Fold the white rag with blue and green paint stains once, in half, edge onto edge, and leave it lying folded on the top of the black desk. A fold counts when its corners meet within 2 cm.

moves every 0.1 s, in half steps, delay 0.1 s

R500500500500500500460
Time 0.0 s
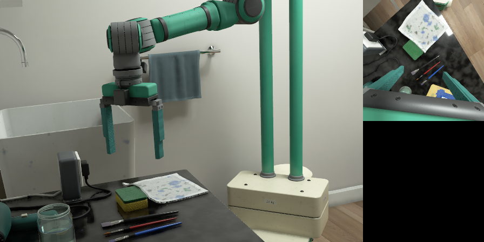C513 R464582523500600500589500455128e461515620

R499502506500496500460
R497504515500492500460
R491508530500484500460
R488514543500474500460
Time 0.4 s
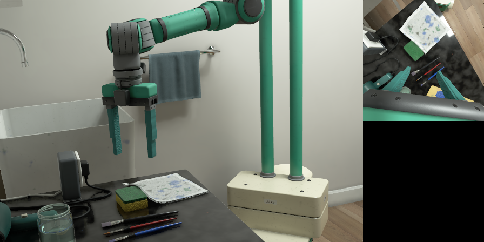C513 R463583525500600500591500459073e460516621

R485518552500468500474
R485522558500466500500
R483524562502464499500
R483526562502462499500e477510561
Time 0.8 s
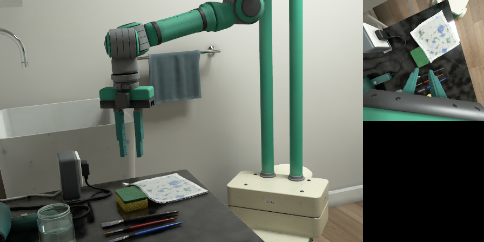C513 R460587537500600500598500481032e455519632

R484528561500464500500e479508560
R484530561500464500500
R485534558502464499500
R485536555502464499500
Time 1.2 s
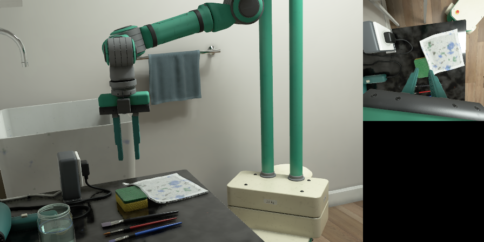C513 R456593550500600500600500509032e451522645

R485540552500462500500
R486544550500462500500
R489548541500466500500e495514539
R492548535500468500500
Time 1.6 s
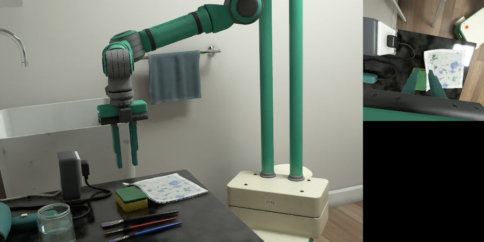C513 R453601559500600500594500533032e449526656

R491544525500474500500
R494536515500484500500
R499524506
R500508503501498502500
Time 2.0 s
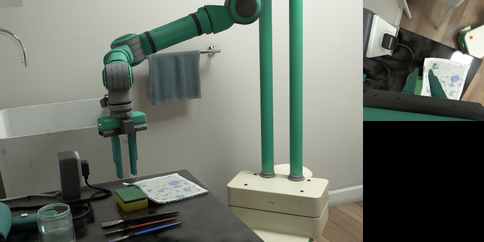C513 R452611565500600499586500551032e449530662

hold
hold
R500502500
R500512500
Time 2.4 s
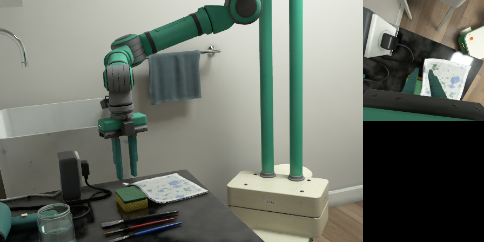C513 R452611565500600500586500551032e449530662

R503524500
R503534500500502500500
R502542499
R502540499e505516496
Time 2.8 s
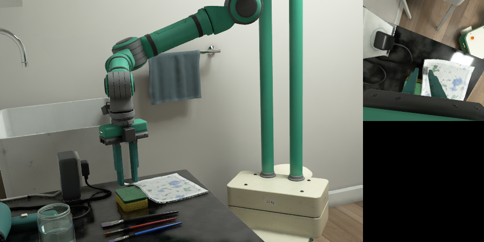C513 R452617566500600500586500550032e450533661

R502528499
R504514502
R508506504500500500492
R509504505
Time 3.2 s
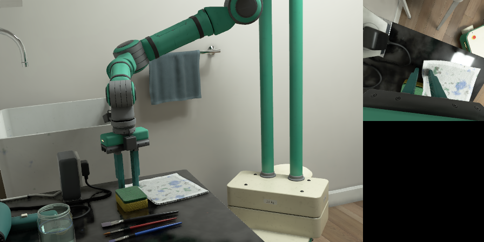C513 R452622566500600500586500550032e451535661

R509502505500500500485
R509504505
R508504504500500500492
R508502504
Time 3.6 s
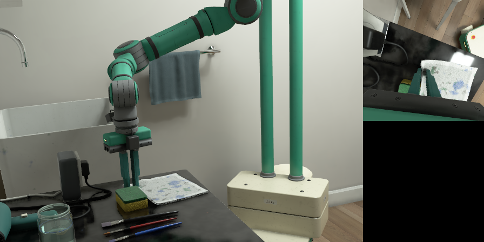C513 R454622567500600500586500550007e451536662

R505504503500500500503
hold
R501502502500500500497
hold
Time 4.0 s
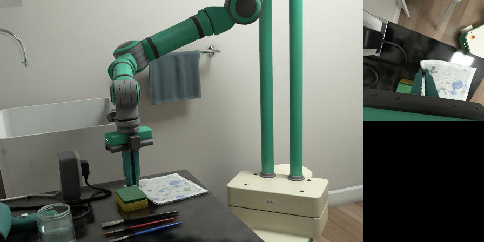C513 R455622567500600500586500550009e451536663

hold
hold
hold
hold
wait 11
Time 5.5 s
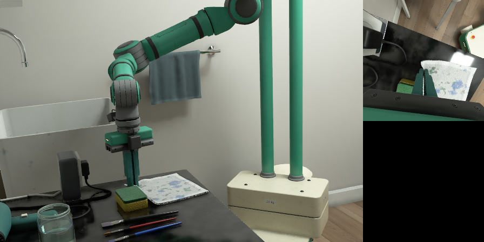C513 R455622567500600500586500550004e451536663

hold
hold
hold
hold
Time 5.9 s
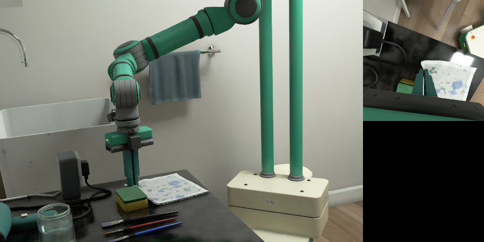C513 R455622567500600500586500550004e451536663

hold
hold
hold
hold
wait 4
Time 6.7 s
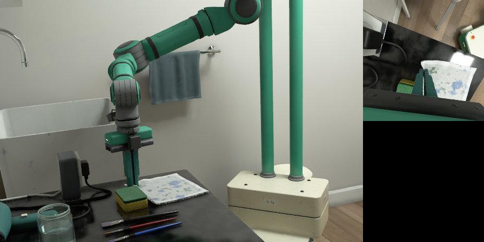C513 R455622567500600500586500550004e451536663

hold
hold
hold
hold
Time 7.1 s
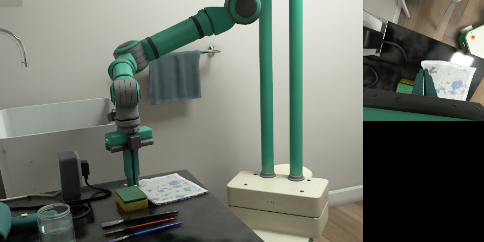C513 R455622567500600500586500551004e451536663

hold
R498504501
hold
hold
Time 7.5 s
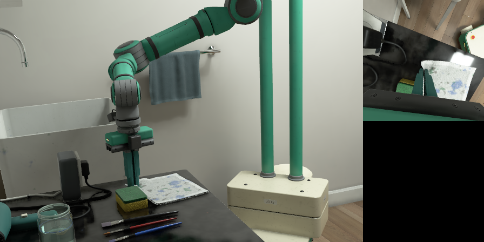C513 R455622567500600500586500551004e451536663

hold
hold
hold
hold
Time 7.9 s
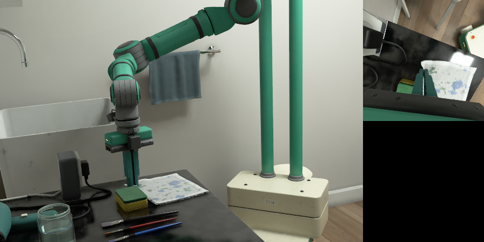C513 R455622567500600500586500550004e451536663

R502504499
R503502500500500500500
hold
R502504499
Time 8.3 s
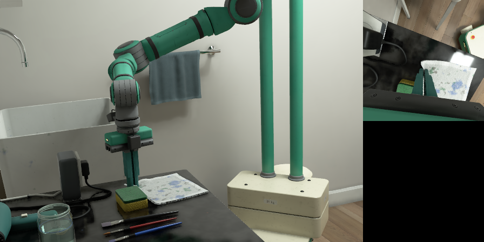C513 R455622567500600500586500550004e451536663

hold
hold
R498502501
hold
hold
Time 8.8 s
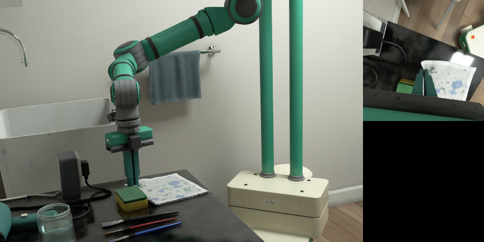C513 R455622567500600500586500550004e451536663

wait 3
R502488503498500501500
R507470505498500504500
R519452511497500505500
R532440518497500505500e487472523
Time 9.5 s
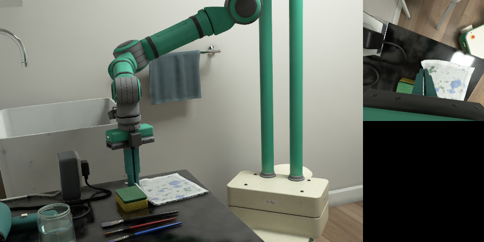C513 R456619568499600499586502550004e450535664

R548442526496500508500e487472526
R558454525496500508500
R567468526497498505500
R569480530497500505500
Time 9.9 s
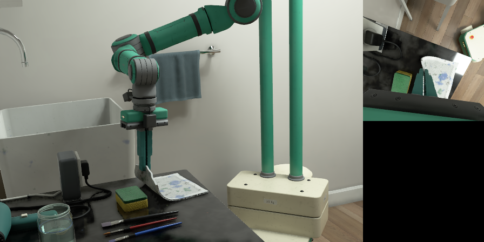C513 R466608572493600496586508550004e448530669

R572498533498500507500
R567514536498500507500
R555530544497500505500e507522525
R542540546495498507500
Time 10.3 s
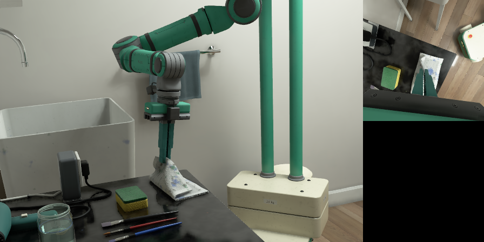C513 R480607579488599493585514550004e449533672

R526540536497498505500
R513532523498500504500
R504518512
R501506504
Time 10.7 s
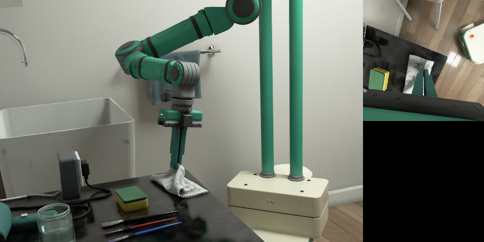C513 R486614587484598490584519550004e451538678

hold
hold
hold
R504494502
R509490505500502500500
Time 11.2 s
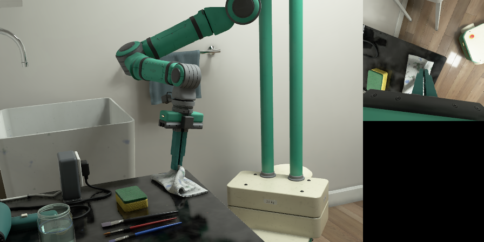C513 R486615587483598490584519550004e451538679

R513502507500506503500
R513518507500506503500
R509522505498506501500
R505518503500504500514
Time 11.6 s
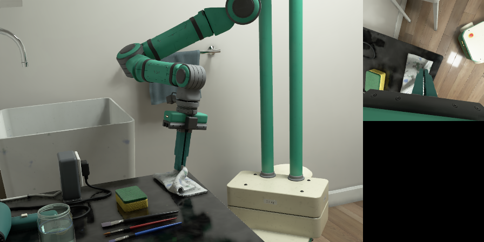C513 R489616589482598490585520548004e452540678

R501512502500502500500
hold
hold
R503498498
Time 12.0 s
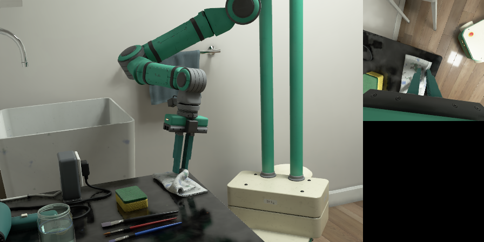C513 R489619589482598490587521546018e452542679

R508494501
R512486506500500500514
R511472504
R509460498
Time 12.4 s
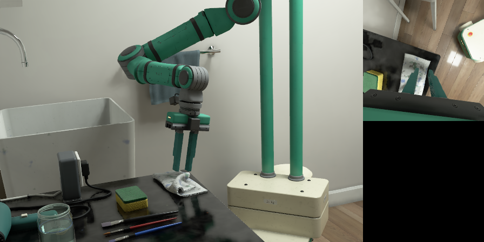C513 R491617590482598490586521546032e452542679

R513452477503496495500
R514450456509490488500
R514466433510488484500e493474427
R514486420510488484500
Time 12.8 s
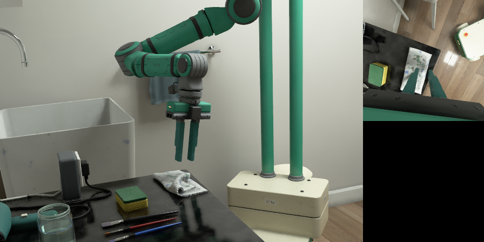C513 R493607583487599493585514550032e451538672

R515504422509488485500
R512514434506490488500
R508518453504492492500
R507514467502494493500
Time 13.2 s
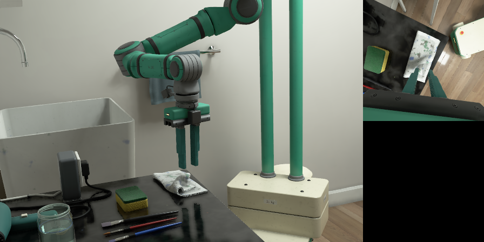C513 R496608568498600499582502557032e452536656

R505506483
R503502498
R500500500
hold
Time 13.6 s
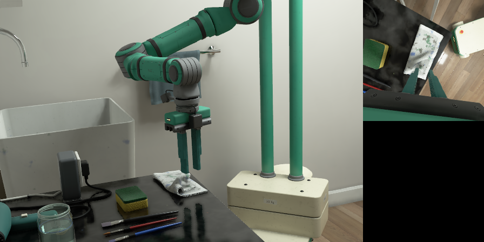C513 R498609565500600500580500559032e454537652

hold
R497500500
R497500500500504500500
R500502500500508500500
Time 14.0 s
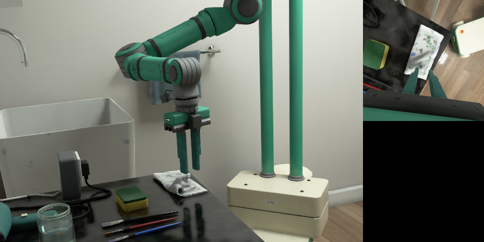C513 R497609565500600500581500559032e454537652

R503504498500512500500
R505506496500516500500
R503508498500520500500
R505508496500520500500e503508495
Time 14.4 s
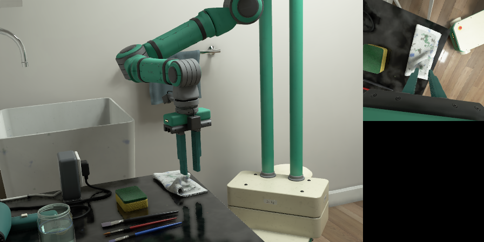C513 R497610565500600500587500550032e454539652

R505508493500520500500
R505508493500520500500
R505508496500520500500
R503506498500520500500
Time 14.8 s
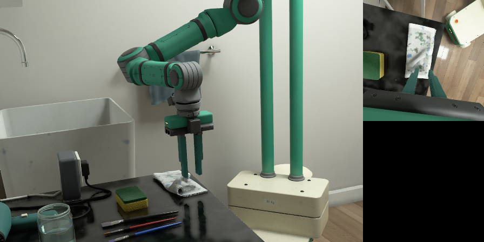C513 R498612564500600500593500536032e456541651

R503508498500522500500
R500508497500522500500
R499508498500520500500
R502508499500520500500
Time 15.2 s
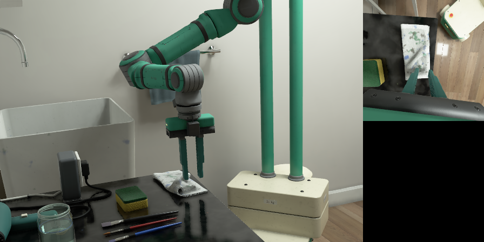C513 R499614563500600500598500521032e457544651

R503510498500520500500
R503510498500520500500
R502508499500522500500e504508499
R500508500500522500500
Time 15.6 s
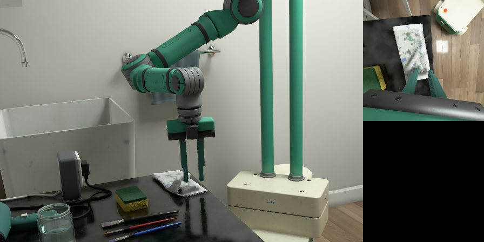C513 R499616563500600500600500506032e459547651

R500510500500520500500
R502510499500520500500
R502512499500516500500
R501516502500510500500
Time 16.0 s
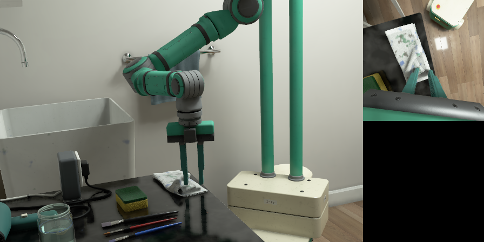C513 R499618562501600500600499491032e460550651

R497516502
R492510499
R489502499500500500492
R490500500
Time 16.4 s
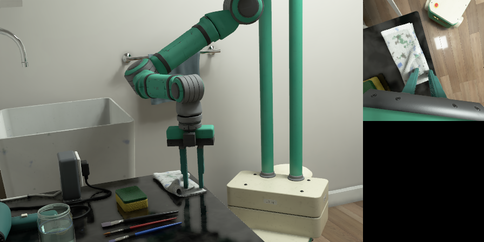C513 R499621563501600500599499488032e461552652

R490500503498500501491
R491500505
R496500501500500500492
R496500498
